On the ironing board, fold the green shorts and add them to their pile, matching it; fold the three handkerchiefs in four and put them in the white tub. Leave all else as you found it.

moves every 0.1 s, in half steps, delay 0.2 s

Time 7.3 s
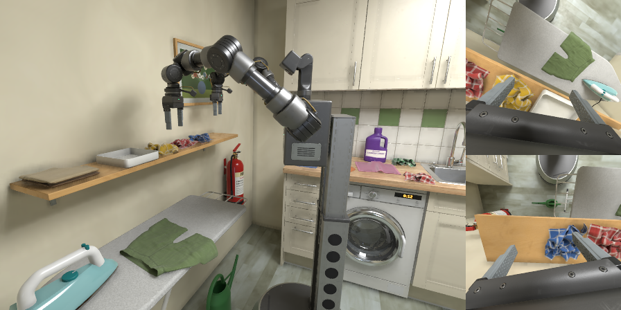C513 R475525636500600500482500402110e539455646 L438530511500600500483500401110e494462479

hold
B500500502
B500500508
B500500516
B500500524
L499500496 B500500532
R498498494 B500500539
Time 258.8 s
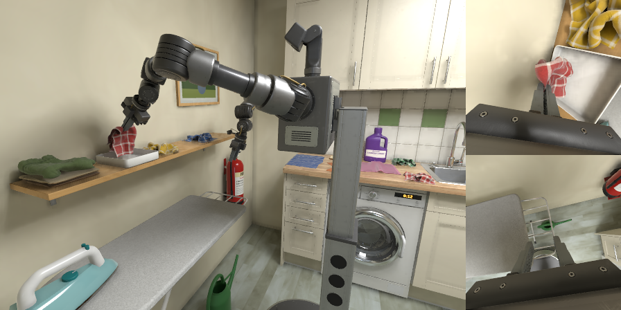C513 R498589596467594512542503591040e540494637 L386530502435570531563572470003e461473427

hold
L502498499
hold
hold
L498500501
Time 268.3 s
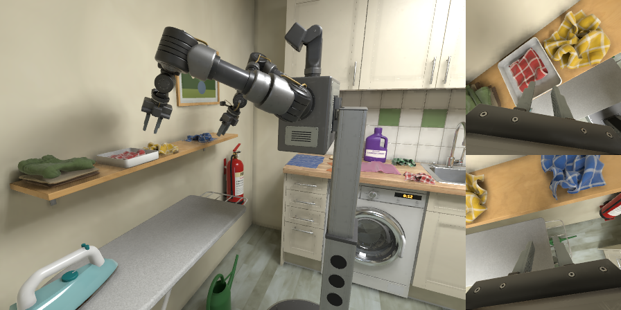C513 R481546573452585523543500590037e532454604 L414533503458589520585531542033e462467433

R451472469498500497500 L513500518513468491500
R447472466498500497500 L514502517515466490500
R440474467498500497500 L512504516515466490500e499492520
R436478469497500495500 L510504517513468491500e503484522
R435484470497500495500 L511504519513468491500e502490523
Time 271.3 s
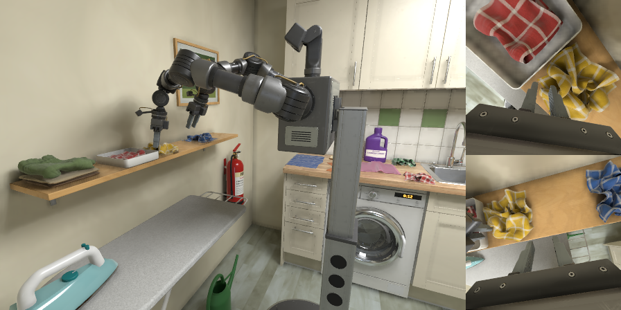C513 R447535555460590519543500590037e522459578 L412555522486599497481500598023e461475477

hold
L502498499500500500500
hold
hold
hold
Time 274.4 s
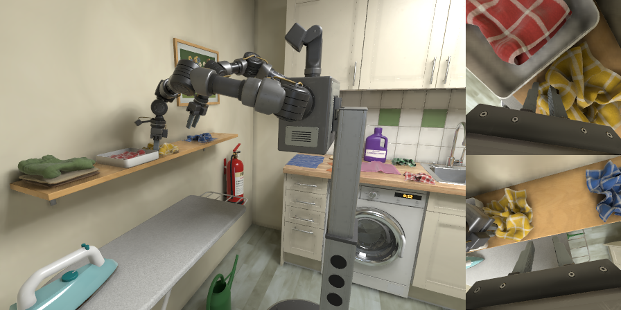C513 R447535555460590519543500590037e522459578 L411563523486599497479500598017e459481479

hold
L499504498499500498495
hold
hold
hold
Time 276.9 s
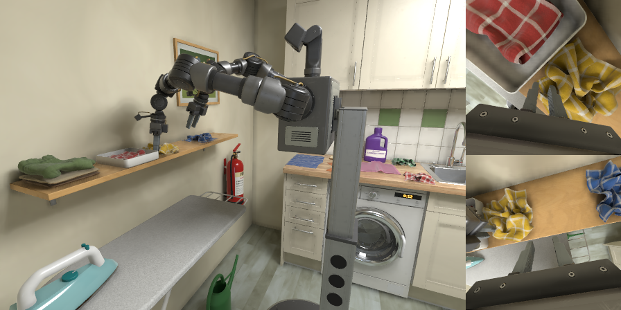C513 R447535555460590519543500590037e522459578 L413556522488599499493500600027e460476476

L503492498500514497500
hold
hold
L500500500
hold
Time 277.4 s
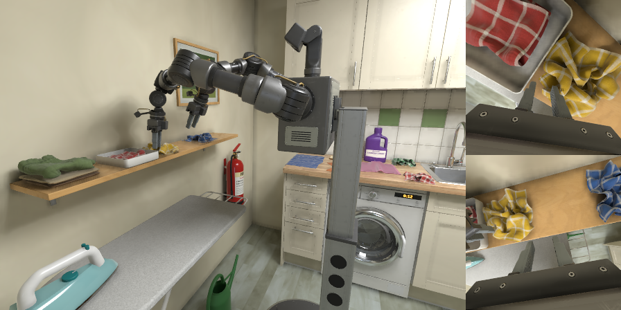C513 R447535555460590519543500590037e522459578 L413554521489599501506500600030e460474475

hold
hold
L500500500
hold
L500500500
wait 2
L498500501499512498496
L495502503498526497492
L495506503499532496500
L495508503499532496496
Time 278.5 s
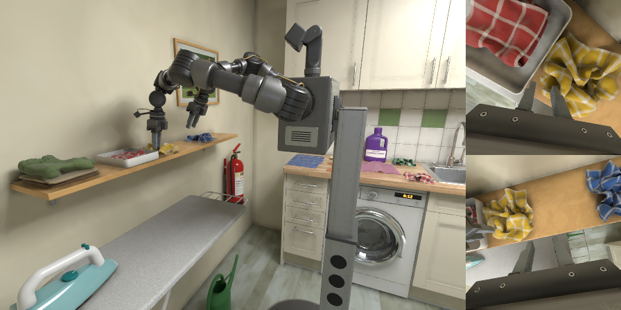C513 R447535555460590519543500590037e522459578 L413554521491600501512500599023e461474476

L495510503499530496500
L496512501499530496500
L498518501498528497500
L501524502498526497500
L501526502499524498500
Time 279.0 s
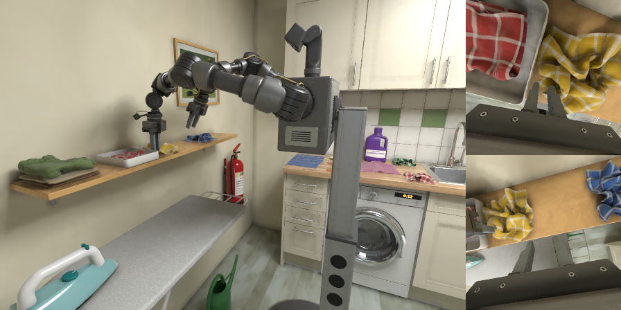C513 R447535555460590519543500590037e522459578 L411557522495600502540500592018e461476480

L501524504499520498507
L503516505500512500500
L503508508500504500514
L506502508
L506502508500500500500
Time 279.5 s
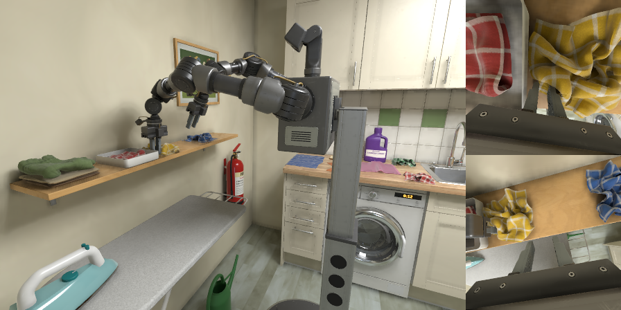C513 R447535555460590519543500590037e522459578 L412563523497600502555500583018e461479481

L503504505
L501504502
L500504500
L500506500
hold
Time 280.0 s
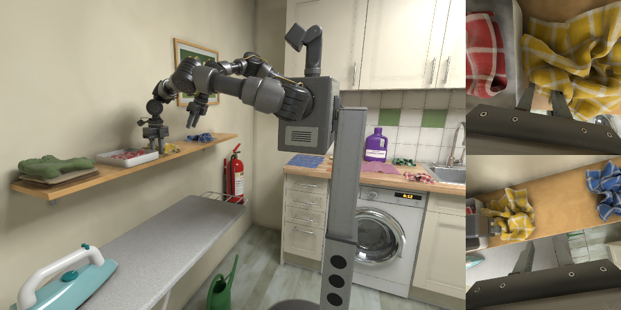C513 R447535555460590519543500590037e522459578 L412563524497600502555500583032e461480482

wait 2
L500500500
L501494502500500500495
hold
L504496502500500500490
L505498504
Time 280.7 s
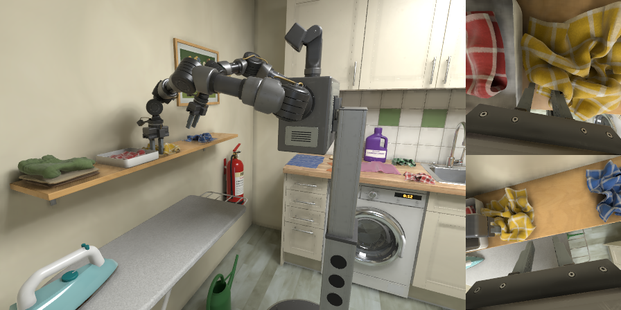C513 R447535555460590519543500590037e522459578 L412563524497600502555500583032e461479482

L505498504
L502502503
L501506502
L500508500
L500506500500500500503
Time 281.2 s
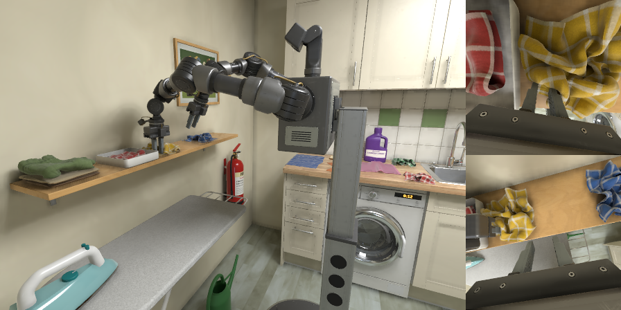C513 R447535555460590519543500590037e522459578 L413563525497600502555500583022e461479482

L500504500500500500497
hold
hold
hold
L499504498500500500497
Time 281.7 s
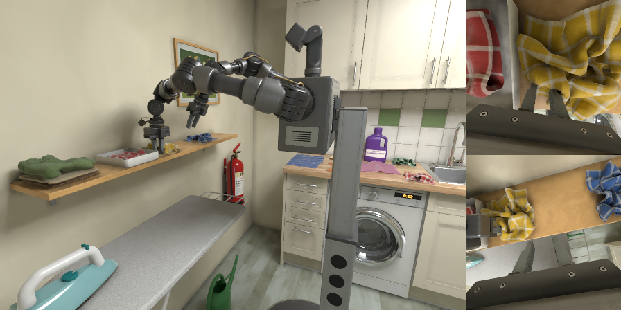C513 R447535555460590519543500590037e522459578 L413563525497600502555500583019e461480482

hold
hold
L500504500498500501497
hold
hold
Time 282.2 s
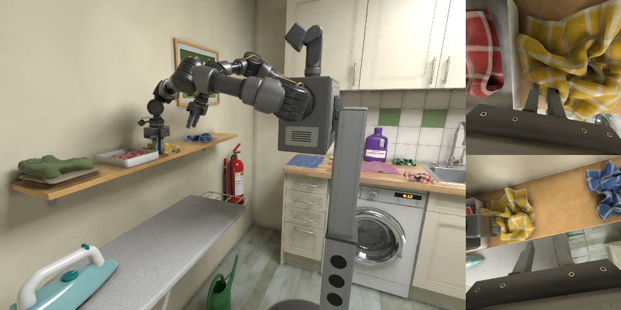C513 R447535555460590519543500590037e522459578 L413563525497600502555500583014e461480482

L500504500500500500497
hold
L499504498
L499504498500500500494
L499504498500500500494
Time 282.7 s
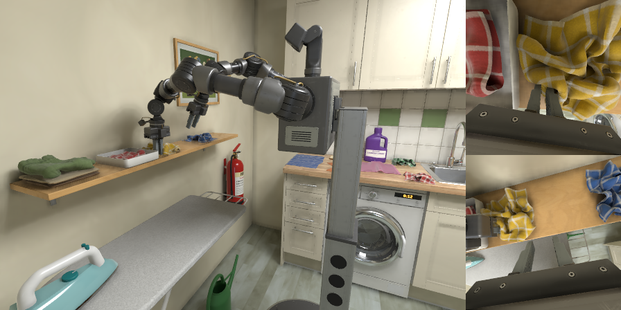C513 R447535555460590519543500590037e522459578 L413563525497600502555500583011e461479482

hold
hold
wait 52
R513500508498500501500 L502486499503498505500
R525500514498498504500 L506464498507496510500
R534500517497496507500 L510448497509494513500
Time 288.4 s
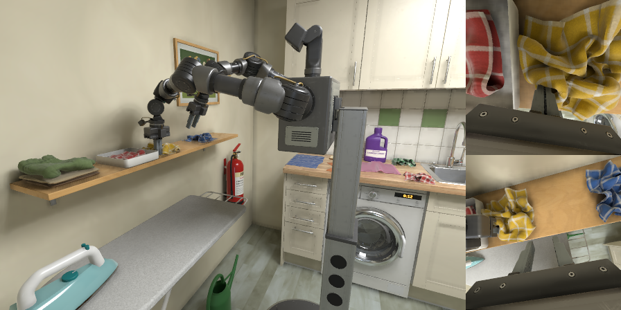C513 R448535555460590518543501590037e523459580 L413563525495600503555500584002e461478480

R540500516496496508500 L516440498510494515500
R546502514491494509500 L519430496511494519500
R548506513489492508503 L521422495513492522500
R554514511487492509500e529496575 L523416494513492522500
R555520508485492510500 L525416494513492522500
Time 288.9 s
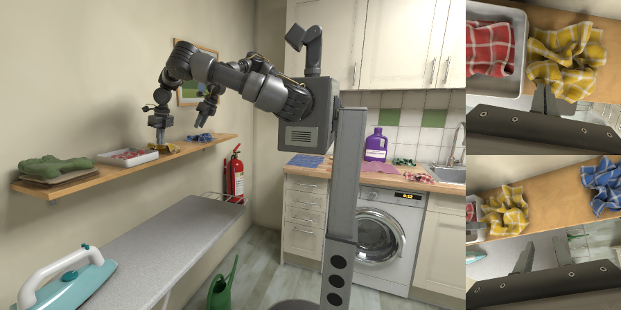C513 R458536560452587511538509592037e528456597 L417546524479597512550500587002e461466463

R552526505487490509500 L530422491515490524500
R546528499486490508500 L534432489515490524500
R537534491482490505500 L538448485513496518500
R530540486476490505503 L543462482514502512500
R524552488474488501500 L547472479514506512500
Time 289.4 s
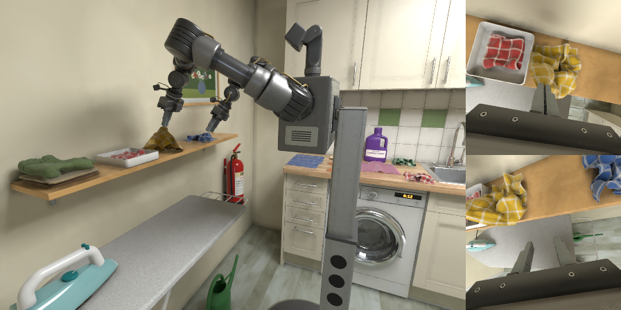C513 R471543560445583494529525593040e534461614 L426526522458588521544499590002e466456448

R519558489474488501500 L552476476514506512500
R519560492475488503500e518582563 L553482477514506510500
R517558493475488503500e522584563 L549490480513504508500
R513558494474488501500 L545504480508504501500
R505554494473490500504 L539520482503504493500
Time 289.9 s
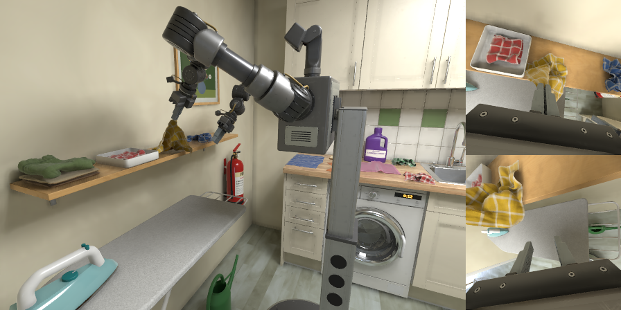C513 R477558557446578469518547587043e538481632 L439521516450579535548492587002e469454433

R501556494472490498500 L533542484501504487500
R497554492473492500505 L528556485500504486500
R496554491473492500500 L527564483498504487500
R496552488473492500500 L527564486498504487500
R496552488474492498500e517572507 L524562488497502485500
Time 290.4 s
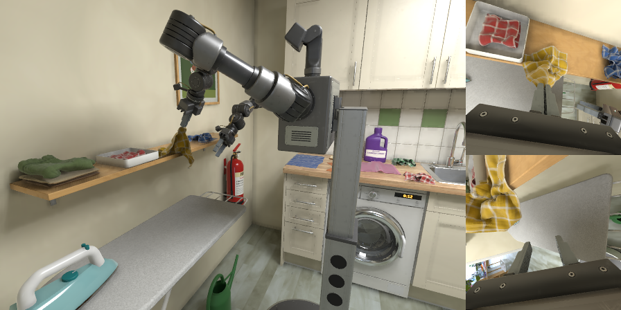C513 R477573555450568446512567574048e545506642 L448532511459583537550487585002e467460428

R494552485474494498500e510568497 L520560491495500486500
R491552480473496500503e506570491 L517562493492500486500
R491548480474496498500 L513560494492500486500
R494530487484496499500 L507540495
R498510494
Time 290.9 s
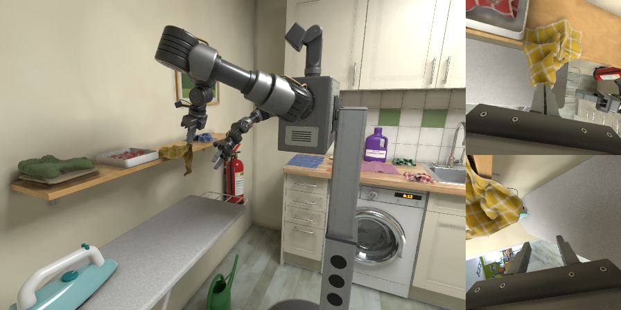C513 R475586551455554429510582556051e548524641 L453548509470589533549484586002e463469429

hold
hold
hold
hold
hold
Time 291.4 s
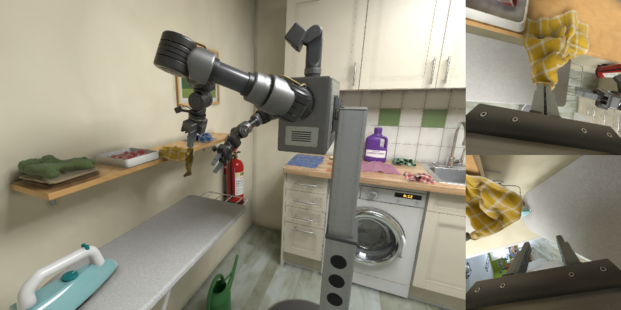C513 R475588550455552427509583554051e548526641 L454550509471590533549484586002e462470429

L498500501
hold
hold
hold
hold
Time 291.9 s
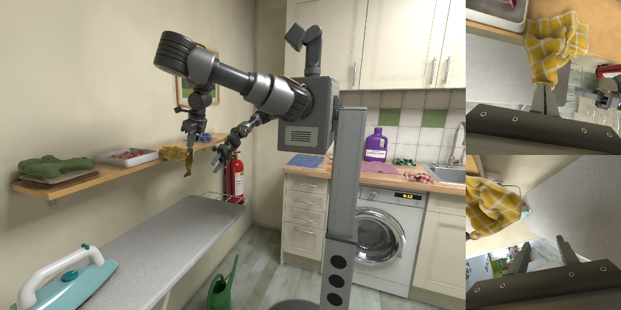C513 R475588550455552427509583554051e548526641 L454550509471590533549484586002e462470429

hold
hold
hold
R497498492501512502500 L506498508500502500500e500490510
R494496487505522504497 L510498517500504500500
R494496487506526505500 L512498521500506500500
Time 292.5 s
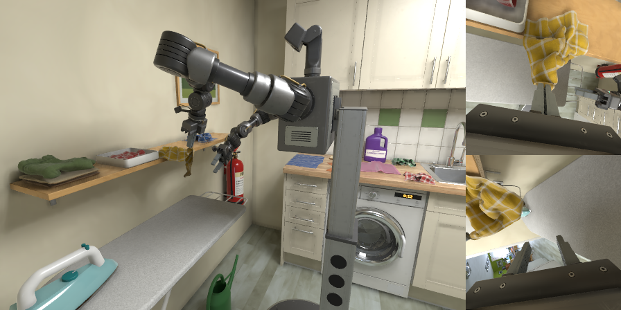C513 R475588550454552428510583554051e548527641 L454550509471590533549484586002e462469430

R494494487506526505500 L512500521500506500500
R492494486506526505500 L511500519500506500500
R491494484506526505500 L511500519500506500500
R491496484506526505500 L511500519500506500500
R492496486505526507500 L511500519500504500500
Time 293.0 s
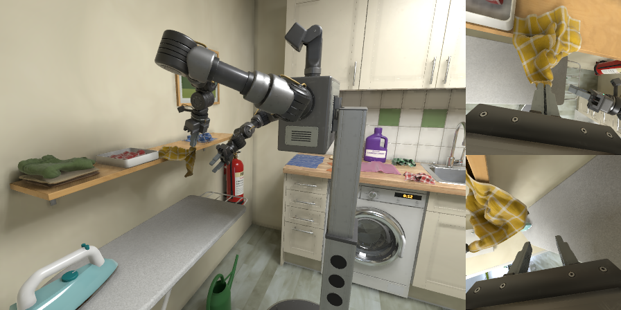C513 R473586546437553444519581555048e546531638 L457550514473590534553484583002e461468435

R494494487505526507497 L513500518500504500500
R494494487506526505500 L513500518500506500500
R492494486506526505500 L511500519500506500500
R491496484506526505500e473520462 L511500519500506500500
R491496484506526505500 L511500519502506499500
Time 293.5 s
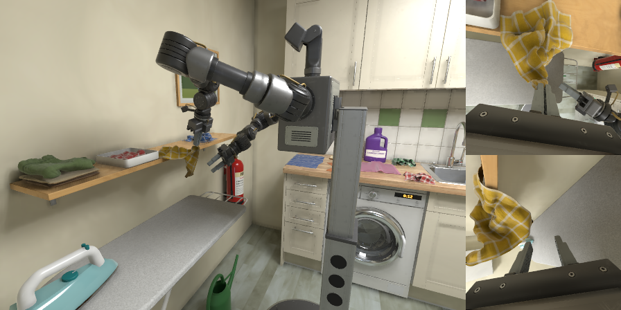C513 R471585542423552463528579554045e542537631 L460550520474590535557485580002e461468440

R494494487505524504500 L510498517502504499500
R497496492502516503500 L506500513500502500500
L503500505
hold
hold
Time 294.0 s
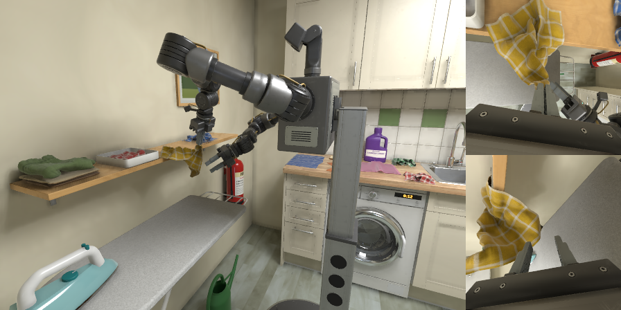C513 R469584539416550481535579551045e537541623 L462550524476590537560484578002e460468444

hold
hold
hold
R500500500 L500500497
hold
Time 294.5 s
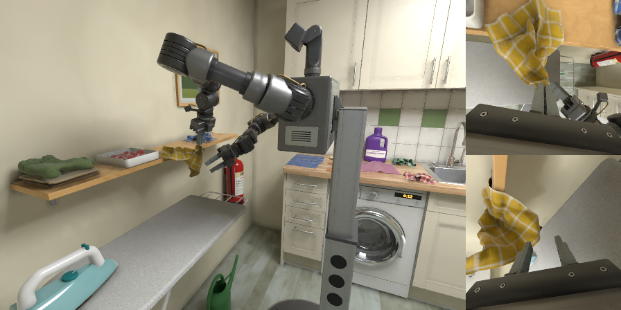C513 R469584539415550481535579551045e537541623 L462550524476590537560484578002e460468444

hold
hold
R499522498504504502500
R497546500508508504497
R494552502510510503500
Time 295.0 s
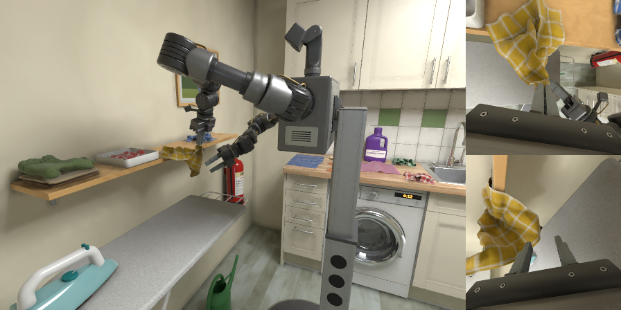C513 R469586539415550482535578551045e536541622 L462550523476590537560484578002e460468443

R490548503510512503500
R488544501511512505500
R487540502511512505500
R481534501511512505500
R475530496511514505500
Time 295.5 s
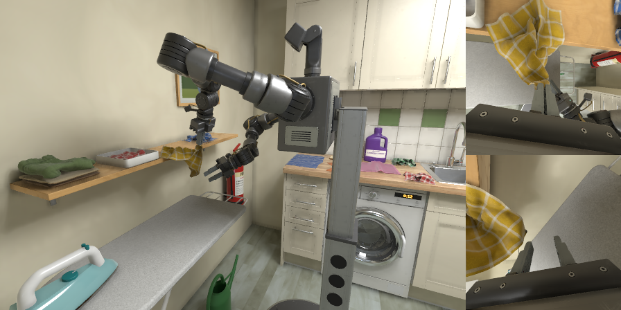C513 R466598540412547496537575555042e529542610 L462550523476590537560484578002e460468444

R465528493511516505500
R458526488511518505500
R451522486513518505500
R451516486512516504500
R468508489507510503500
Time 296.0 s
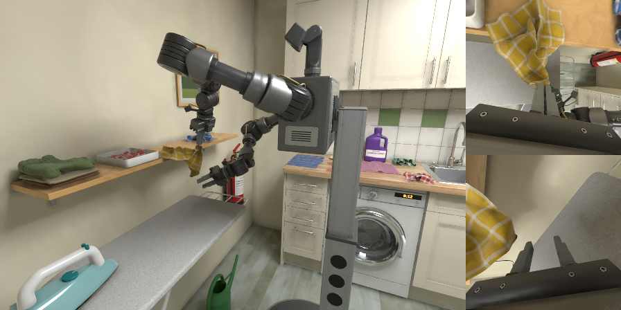C513 R456606537410542513542571556042e526549595 L462550523476590536560484578002e460468444

hold
hold
R502500503
hold
hold
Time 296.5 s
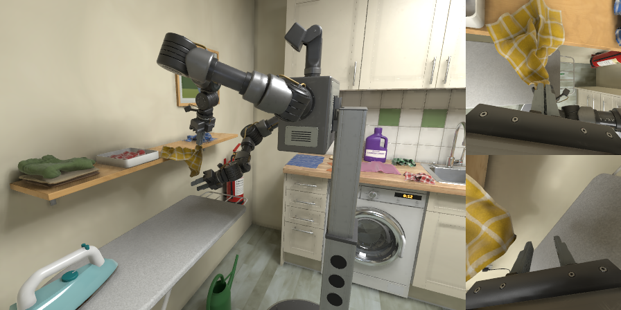C513 R452607536411541519544570557042e526551589 L462550523476590537560484578002e460468444

R494500499513494501504
R491498501524490500507
R490496503529488499500
R491496501532490500509
R492496503532490500500
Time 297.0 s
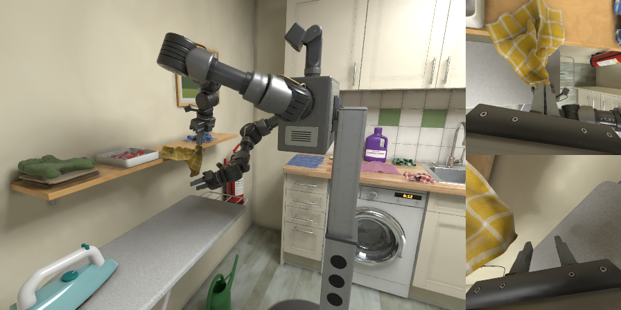C513 R450607536409538519540561569049e524548588 L462550523476590537560484578002e460468444

R492494503532488500503
R493492500529488499500
R493492500529490499504
R494492502530490501500
R497490502530490501500
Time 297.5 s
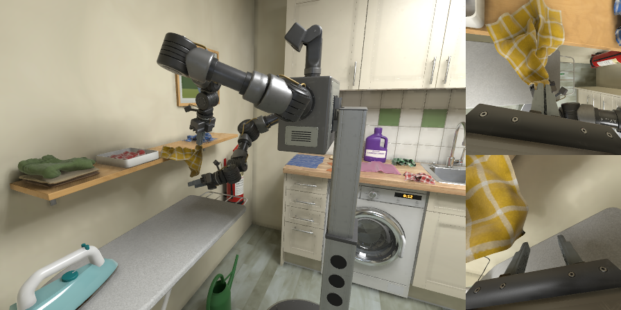C513 R448605537407532520532539587060e521543585 L462550523476590537560484578002e460468444

R497484502522492499500
R496480501516494498500
R496472501513496501500
R498468501513498501500
R498460501513498501500
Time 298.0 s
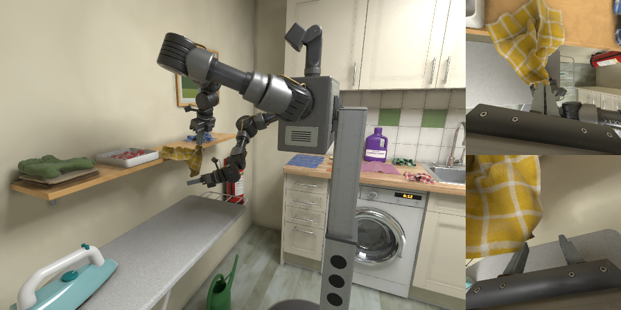C513 R447601537406528519525520595060e518538584 L462550523476590537560484578002e460468444

R498460501510496500500
R498474501506498501500
hold
hold
hold
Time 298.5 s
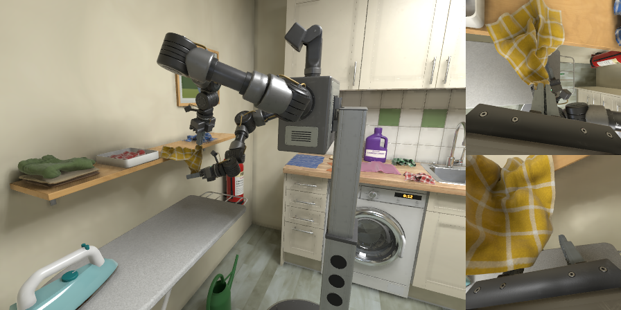C513 R446593537405526519523514596060e517533586 L462550523476590537560484578002e460468443

hold
R500500500500500500491
R500498500
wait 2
R500500500500500500490
hold
R502498499500500500491
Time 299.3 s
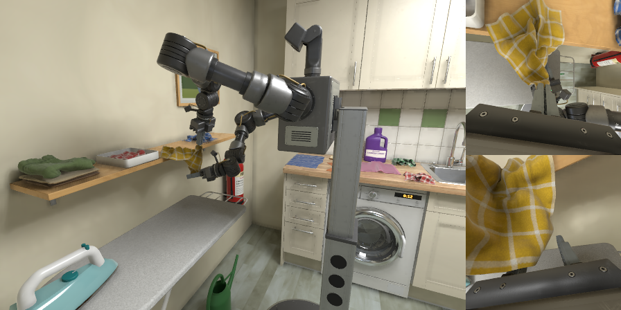C513 R446593537405526519523514596044e517533586 L462550523476590537560484578002e460468444

hold
hold
R500500500500500500490
hold
hold
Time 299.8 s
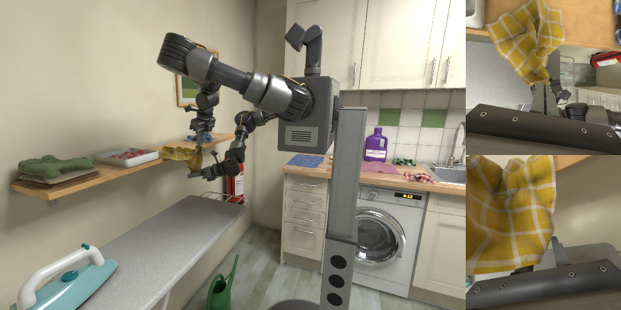C513 R446593537405526519523514596025e517533586 L462550523476590537560484578002e460468444

hold
R501498502500500500490
R501498502500500500490
hold
R500500500
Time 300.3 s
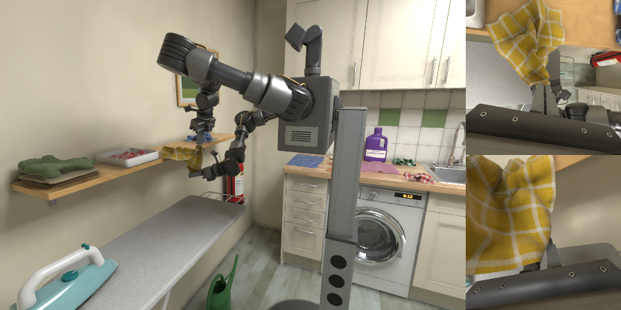C513 R446593537405526519523514596012e517532586 L462550523476590537560484578002e460468444

R500500500500500500494
R500500500500500500494
R500500500500500500495
hold
hold
hold
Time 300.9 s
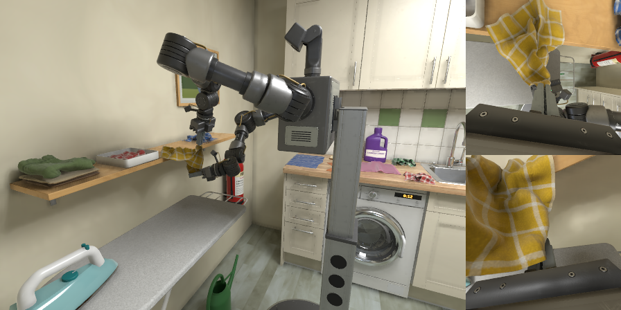C513 R446593537405526519523514596002e517533586 L462550523476590537560484578002e460468444

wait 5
Re497488495
Re493478493
Re492480489
Re494486487
Re494488485
Re494488485
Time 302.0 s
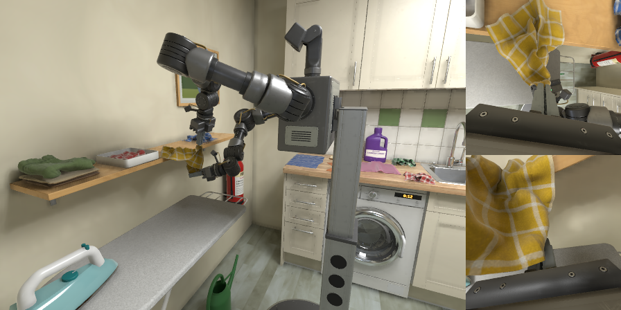C513 R446593537405526519523514596002e515528583 L462550523476590537560484578002e460468444

Re495490482
R502500499500500497500e493488480 L500500500
R505494507501494487500e497476507 L489508491500498500500
R508488514501488477500e497460541 L473516480500496503500
R508486519500486473500e502458558 L468520476500494503500
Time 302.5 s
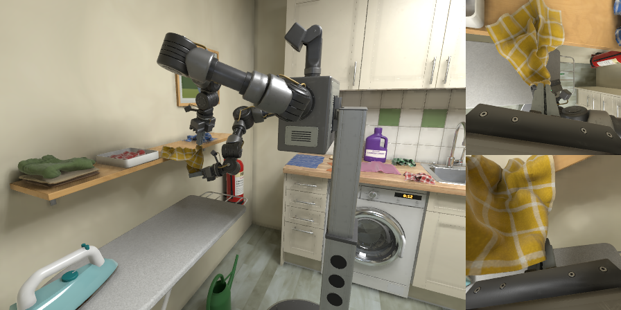C513 R447593537406527518522513597002e514524580 L461550523476590537560484578002e460469443

R510486517501484470500 L469518478500492503500
R510482517501484470500 L472518478500492503500
R510480515501484470500 L475520476498494504500e498510484
R510480510501484470500 L480520475499494506500
R510478507501484470500 L484518477501492504500
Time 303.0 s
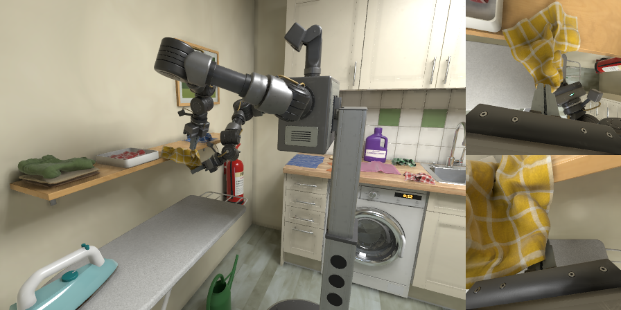C513 R449589542414551507512507599002e515513594 L453556517472590534556486582002e459473437

R512478506499490471500 L487520478498492501500
R513476505498498472500e500460503 L489520478496494498500
R517476503499504474500 L492520479494496499500
R520472498500504473500 L492520479494496499500
R525470494500504473500 L494518477496496498500e497502495
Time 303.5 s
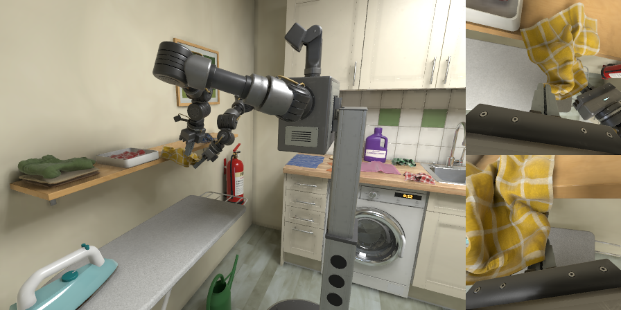C513 R452583544430571499505506600002e515502598 L450561511469590531551489585002e459477434

R530470494500504473500 L497520478496494498500
R531468492500504473500e497454478 L499520481497494500500
R531470492499504474500e498456477 L503520483494496499500
R521478495500504483500e500472486 L502512489
R509492499
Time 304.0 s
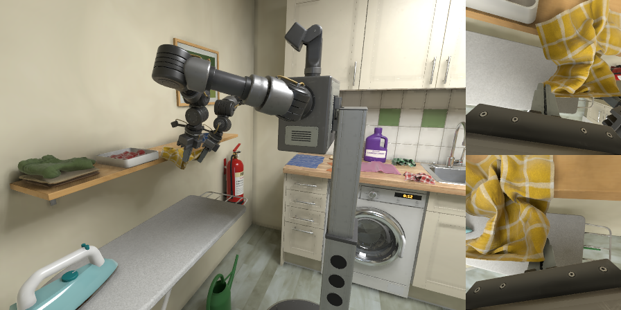C513 R460575542450587502510504599002e515490593 L449567505468591526547491588002e458478433

hold
hold
hold
hold
hold
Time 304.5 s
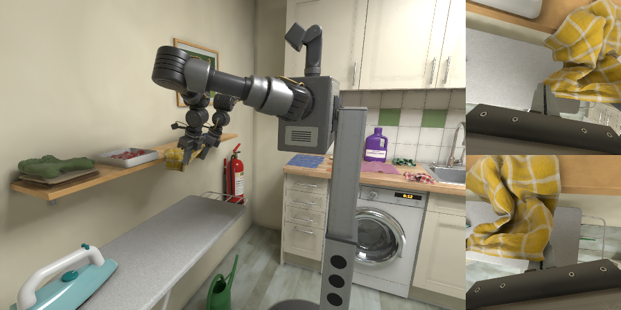C513 R462573542455589503512503599002e515489592 L449568504469592525546492588002e458479433

hold
hold
hold
hold
hold
